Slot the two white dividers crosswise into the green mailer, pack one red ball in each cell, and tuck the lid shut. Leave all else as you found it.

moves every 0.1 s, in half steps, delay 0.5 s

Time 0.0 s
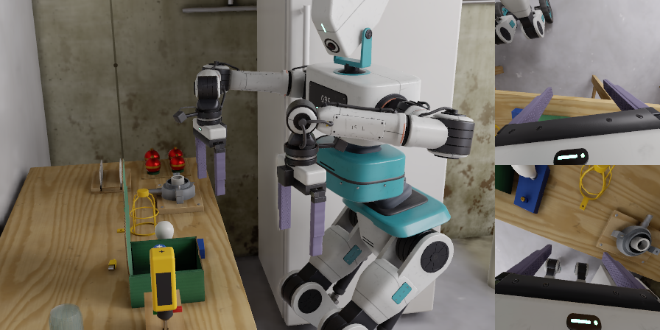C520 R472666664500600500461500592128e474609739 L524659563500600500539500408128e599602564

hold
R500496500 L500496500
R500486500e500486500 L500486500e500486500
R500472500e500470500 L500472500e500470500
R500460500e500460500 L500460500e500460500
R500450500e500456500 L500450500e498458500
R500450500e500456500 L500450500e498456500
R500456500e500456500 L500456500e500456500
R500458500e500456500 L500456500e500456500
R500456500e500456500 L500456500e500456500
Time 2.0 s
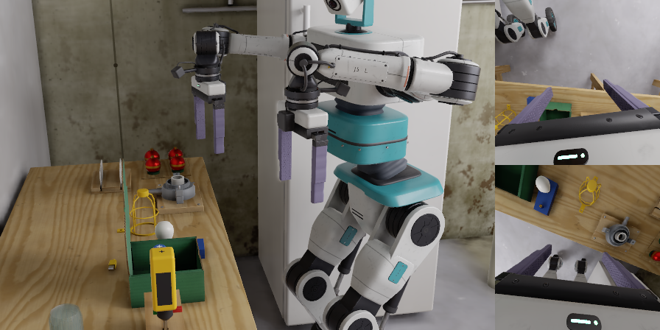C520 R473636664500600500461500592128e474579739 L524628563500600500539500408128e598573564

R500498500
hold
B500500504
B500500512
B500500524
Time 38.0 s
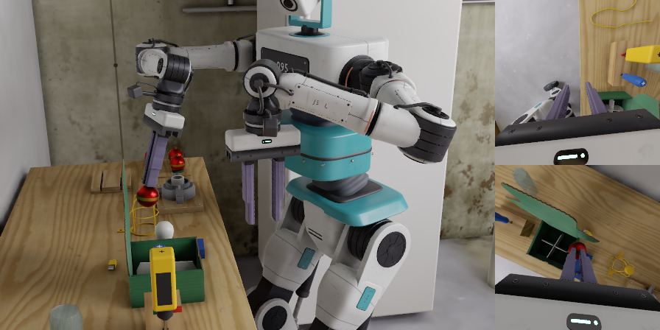C520 R442641591475595484452502588010e438583674 L504633532500600500404500473040e575589524

R498532476496492503500
R496514490
hold
R498502500
hold
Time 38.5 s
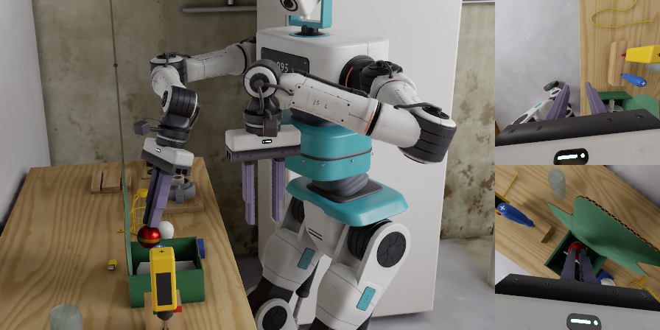C520 R445654568474594480439500579010e449589655 L504633532500600500404500473040e575589524

hold
hold
R498516500
R496534501
R496554501
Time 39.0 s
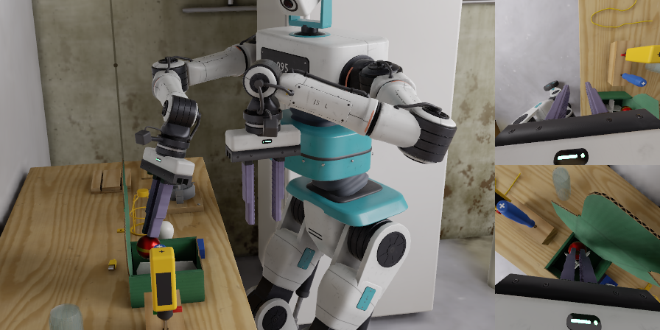C520 R445656567474594478437500578010e450590655 L504633532500600500404500473040e575589524

R498570500
R500574500
R500566500
R500544500
R500522500500500500514
hold
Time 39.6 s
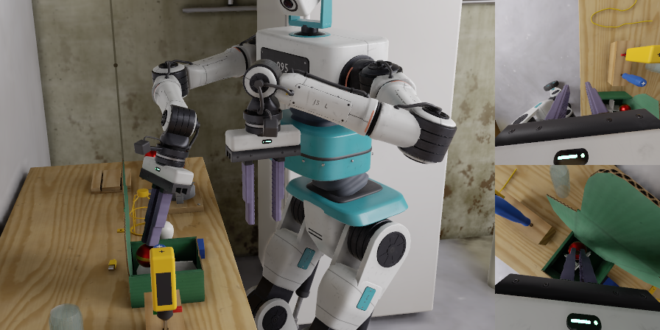C520 R444665567474594479437500578010e450596655 L504633532500600500404500473040e575589524

hold
hold
R498500500
hold
hold
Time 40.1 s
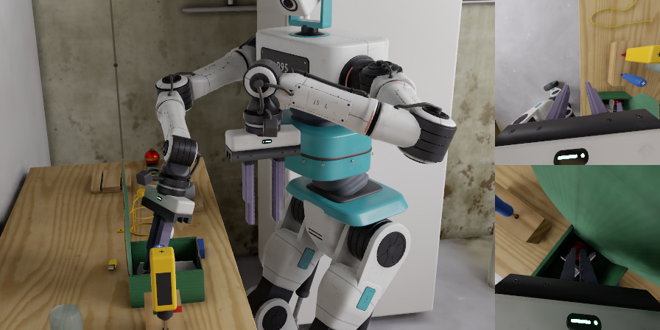C520 R444678567474594479437500578010e452601654 L504633532500600500404500473040e575589524

hold
R500476500
R500450502
R498430514500502500500
R497424531500504500500
R494434556500508498500
R490456580502512498500
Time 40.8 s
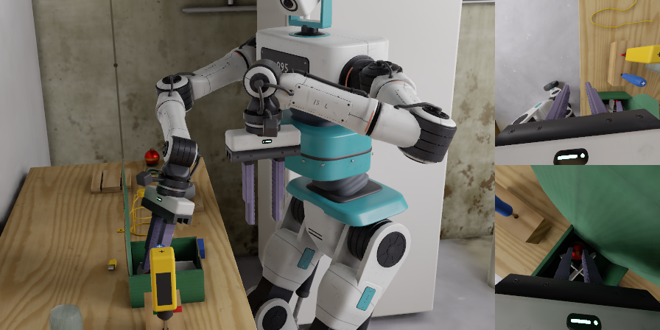C520 R444678567474594479437500578024e452600655 L504633532500600500404500473040e575589524

R486478605502514498500
R485492624501516496500
R484500634501518496500e461506611
R485502636503520495500
R485504638503520495500
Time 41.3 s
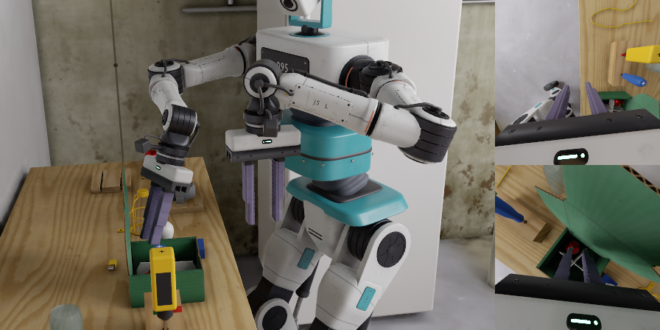C520 R443660576473594479441501581024e443590665 L504633532500600501404500473040e575589524

R485504638503520495500
R483504638503520495500
R483504638503520495500
R485504638501520496500
R485502638501518496500
